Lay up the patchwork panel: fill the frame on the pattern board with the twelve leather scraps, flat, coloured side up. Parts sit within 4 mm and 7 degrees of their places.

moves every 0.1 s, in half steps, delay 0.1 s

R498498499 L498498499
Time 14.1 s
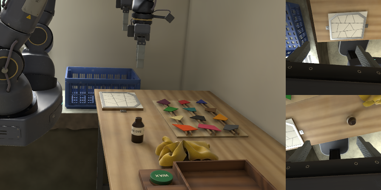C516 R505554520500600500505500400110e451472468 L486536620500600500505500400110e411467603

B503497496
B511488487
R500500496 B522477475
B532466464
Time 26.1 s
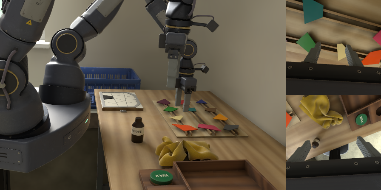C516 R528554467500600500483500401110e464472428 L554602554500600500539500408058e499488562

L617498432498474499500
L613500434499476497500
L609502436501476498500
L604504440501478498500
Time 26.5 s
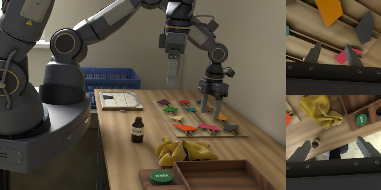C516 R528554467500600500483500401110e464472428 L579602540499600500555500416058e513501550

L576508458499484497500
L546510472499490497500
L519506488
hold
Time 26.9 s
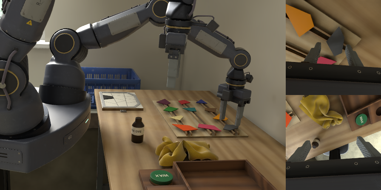C516 R528554467500600500483500401110e464472428 L590604533500600500562500421058e520512544

hold
L499498502
hold
L497500501
L497510501
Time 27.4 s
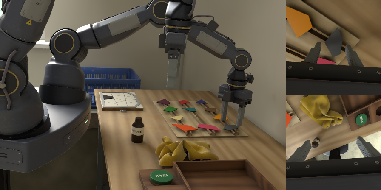C516 R528554467500600500483500401110e464472428 L590604533500600500562500421058e520512544

L499518502500498500500
L499520502
L498512499
L498506499
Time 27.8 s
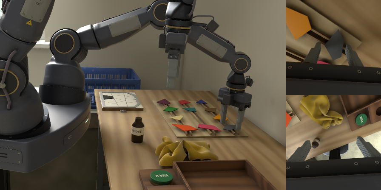C516 R528554467500600500483500401110e464472428 L590608533500600500562500422058e521514544

L498500499
hold
hold
L498498499500500500485
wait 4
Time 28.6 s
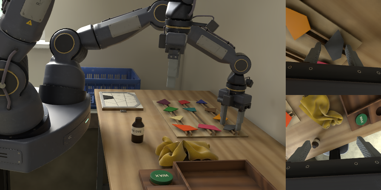C516 R528554467500600500483500401110e464472428 L591608533500600500562500422045e521514544

hold
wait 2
L497484501
L493470503
L473464513500496500500
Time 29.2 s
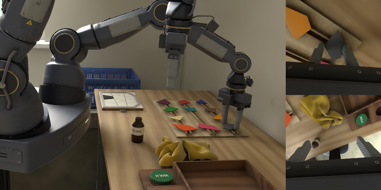C516 R528554467500600500483500401110e464472428 L590605534500600500562500422045e520512544

L448472526500492500500
L420482544500486500500e456430543
L398492556500484500500
L388498562500482500500
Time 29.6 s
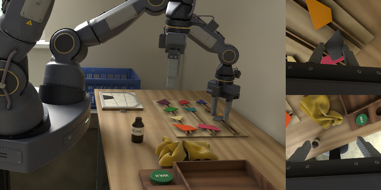C516 R528554467500600500483500401110e464472428 L573602543500600500570500428045e511498552

L385498562500480500500
L380498566500480500500
L381498564499482502500
L385498562501480503500
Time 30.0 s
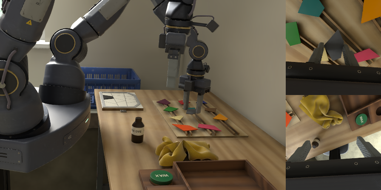C516 R528554467500600500483500401110e464472428 L549602557501600499579499439045e498485559

L384500564501480503500
L385498562500482500500
L383498566500480500500
L384500564502480501500
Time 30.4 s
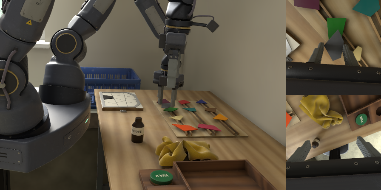C516 R528554467500600500483500401110e464472428 L525602570501600500587499451045e484478566

L385502562502482501500
L389506560499482502500
L396514555499482502500
L421524542502486501500
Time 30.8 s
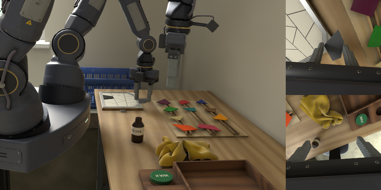C516 R528554467500600500483500401110e464472428 L505604581500600499592499461045e473474571

L452528524502492501500
L477520509
L492510505
L497504501
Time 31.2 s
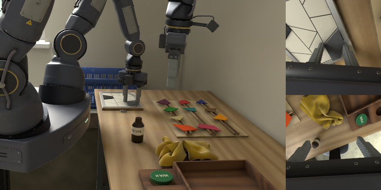C516 R528554467500600500483500401110e464472428 L499608585500600500594500465045e474476574

hold
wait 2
L498498499500500500505
hold
hold
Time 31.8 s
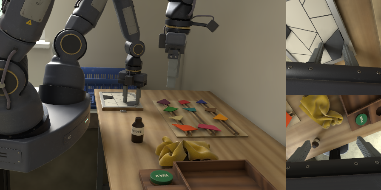C516 R528554467500600500483500401110e464472428 L499608585500600500594500465045e474476574

hold
hold
hold
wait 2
L498484499501500498508
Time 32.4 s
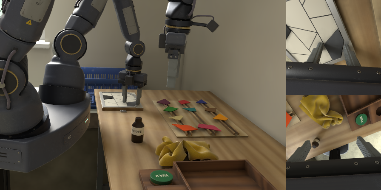C516 R528554467500600500483500401110e464472428 L499608585500600500594500465050e474476574

L506470499
L528466497
L559472497500498500500
L596484494
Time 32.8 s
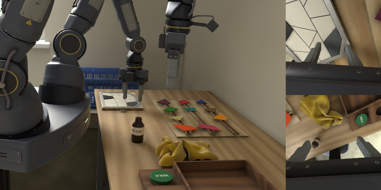C516 R528554467500600500483500401110e464472428 L503603584500600500594500465058e472474571

L622492494500498500500
L633498492500496500500
L637498492e575544498
L637498492498496499500e576550496
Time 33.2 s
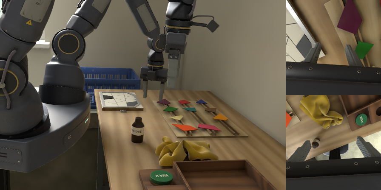C516 R528554467500600500483500401110e464472428 L532602583500600500594500467058e486481570

L634498495e575554490
L640498492501496498500e578562485
L640500492
L631502495501496498500
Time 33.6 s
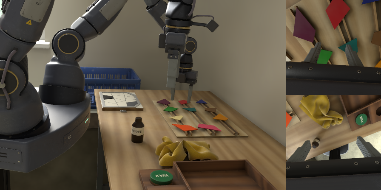C516 R528554467500600500483500401110e464472428 L561602582499600500595501470058e502493567

L621504496
L590508496
L556510498
L523506501
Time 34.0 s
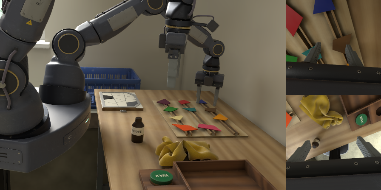C516 R528554467500600500483500401110e464472428 L580604581499600500596501471058e513508565

L507500500
hold
hold
L498508499
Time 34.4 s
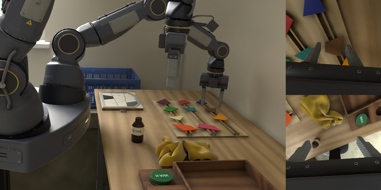C516 R528554467500600500483500401110e464472428 L582604581500600500596500471058e514509565

L498518499
L498520499
L498512499
hold
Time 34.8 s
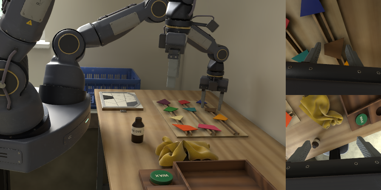C516 R528554467500600500483500401110e464472428 L582608581500600500596500471058e515511565

hold
L498498499
hold
L498498499500500500485
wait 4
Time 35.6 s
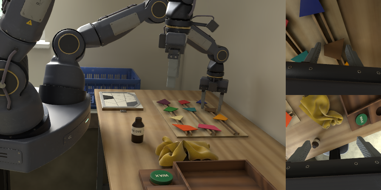C516 R528554467500600500483500401110e464472428 L582608581500600500596500471057e515511565

hold
hold
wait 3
L496482500
L493468500500504500500
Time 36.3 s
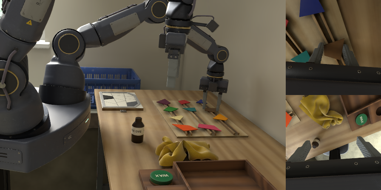C516 R528554467500600500483500401110e464472428 L582608581500600500596500471045e515510565

L476464501500520500500
L454472506500542500500
L427482511500566500500
L408492515500584500500
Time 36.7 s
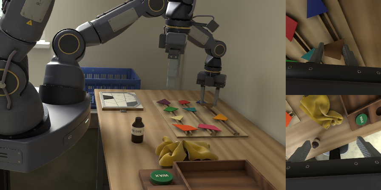C516 R528554467500600500483500401110e464472428 L576602582500600500588500452045e508501568

L396496515500592500500
L392498517500598500500
L396498515500596500500
L393498515500598500500
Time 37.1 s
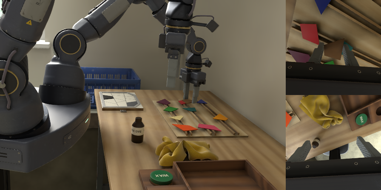C516 R528554467500600500483500401110e464472428 L552602586501600500531500405045e494490576

L393498515500598500500
L392498517502598501500
L395498516502596501500
L395498516500596500500
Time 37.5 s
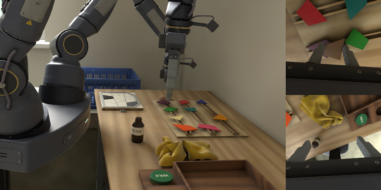C516 R528554467500600500483500401110e464472428 L533602589501600500471501404045e480483582

L392498517499600502500
L393500515502598501500
L397506513502596501500
L407514512500586500500
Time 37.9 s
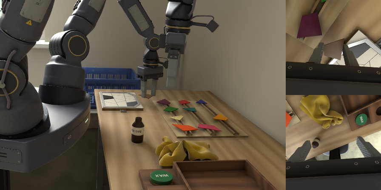C516 R528554467500600500483500401110e464472428 L511602593501600500416501446045e466478584

L431522511500564500500
L454528506500542500500
L478522501499520502500
L491512499
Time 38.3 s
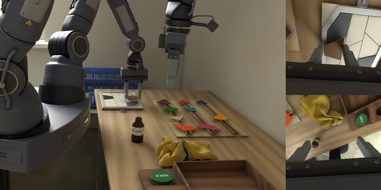C516 R528554467500600500483500401110e464472428 L499607594500600500401500484045e463479586

hold
L498500499
hold
hold
hold
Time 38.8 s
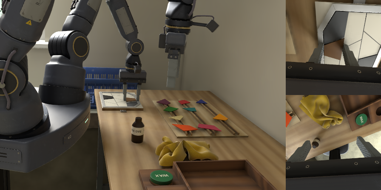C516 R528554467500600500483500401110e464472428 L498608595500600500401500485045e464480587

hold
hold
L498498499501500498505
hold
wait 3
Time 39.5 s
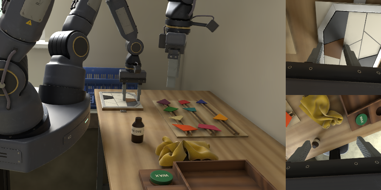C516 R528554467500600500483500401110e464472428 L498608595500600500401500485050e464480587

hold
L500484500500500500520
L504470500
L524464499500496500500
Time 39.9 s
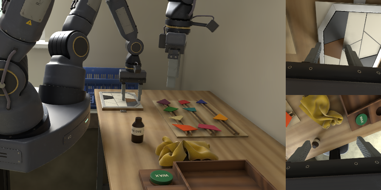C516 R528554467500600500483500401110e464472428 L499607595500600500401500485069e462478585

L550472499500490500500
L583484500500484500500
L603494501500480500500e550532522
L612500500500478500500
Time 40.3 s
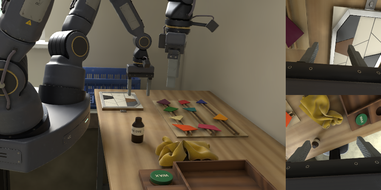C516 R528554467500600500483500401110e464472428 L512602595500600500403500477070e468481586

L604504500500480500500
L579508498500484500500
L548510499501490498500
L522506499
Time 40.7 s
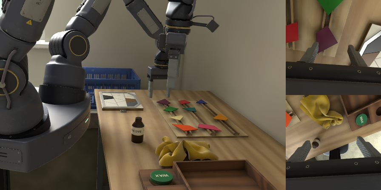C516 R528554467500600500483500401110e464472428 L532604595500600500407499464070e478488589

hold
hold
hold
L498510499
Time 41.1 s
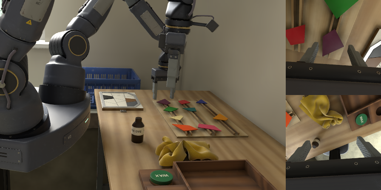C516 R528554467500600500483500401110e464472428 L533604595500600500407500464070e479488589

L498520499
L498520499
L498512499
hold
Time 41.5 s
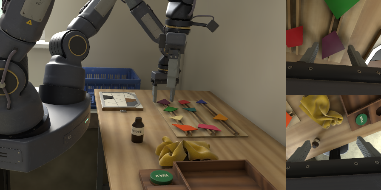C516 R528554467500600500483500401110e464472428 L533608595500600500407500464070e481490590

L497500498
hold
hold
L498498499500500500485
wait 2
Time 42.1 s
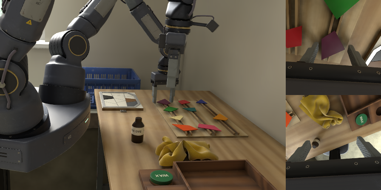C516 R528554467500600500483500401110e464472428 L533608595500600500407500464069e481490590

hold
hold
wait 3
L497482498
L492468497500498500500
